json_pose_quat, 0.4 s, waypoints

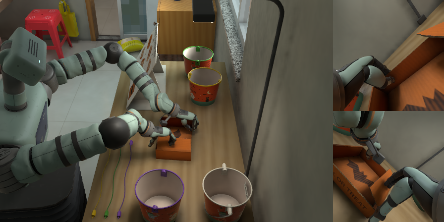R 553 85 77, 19 11 -97, 98 -3 19, 68, tips 12 -25 96, 17 54 105, 3 56 105. L 680 200 38, 28 -2 -96, -96 7 -28, 0, tips 12 -34 103, 18 -41 105, 5 -43 104. Base. Camera 466 -904 1041, 7 78 -63, 100 -9 0
{"right": {"position": [0.553, 0.085, 0.077], "rotation": [0.026, 0.711, 0.695, 0.109], "gripper": 0.068, "thumb": [0.012, -0.025, 0.096], "index": [0.017, 0.054, 0.105], "middle": [0.003, 0.056, 0.105]}, "left": {"position": [0.680, 0.200, 0.038], "rotation": [0.097, -0.674, 0.725, -0.103], "gripper": 0.000, "thumb": [0.012, -0.034, 0.103], "index": [0.018, -0.041, 0.105], "middle": [0.005, -0.043, 0.104]}, "base": [0.000, 0.000, 0.000]}

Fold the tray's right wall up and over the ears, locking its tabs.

{"right": {"position": [0.550, 0.094, 0.058], "rotation": [-0.004, 0.623, 0.780, 0.061], "thumb": [0.011, -0.026, 0.096], "index": [0.017, 0.053, 0.106]}, "left": {"position": [0.681, 0.201, 0.029], "rotation": [0.098, -0.674, 0.726, -0.102], "thumb": [0.017, -0.062, 0.087], "index": [0.015, -0.019, 0.093], "middle": [0.004, -0.032, 0.098]}}
